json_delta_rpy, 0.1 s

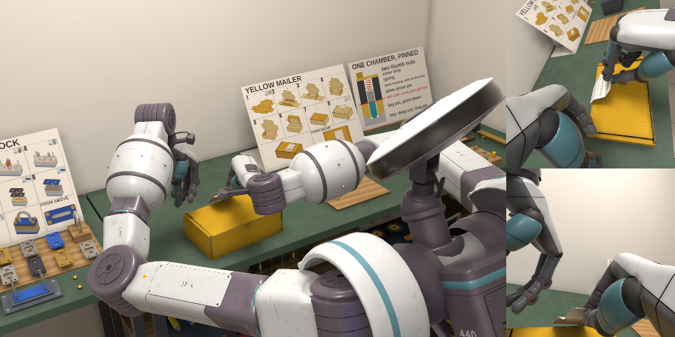R 816 62 1036, 66 5 -75, 70 -40 59, 0, tips 20 49 153, 26 63 155, 9 56 78. L 837 198 1034, -18 21 -96, -61 74 28, 30, tips 21 -33 153, 30 -83 155, 6 -83 154. Base. Camera -561 690 1849, 80 -40 -45, -47 -88 -5

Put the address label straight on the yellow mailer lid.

{"right": {"position": {"x": -5.8, "y": -0.2, "z": -7.8}, "thumb": {"thumb_x": 0.5, "thumb_y": 1.0, "thumb_z": 0.0}}}
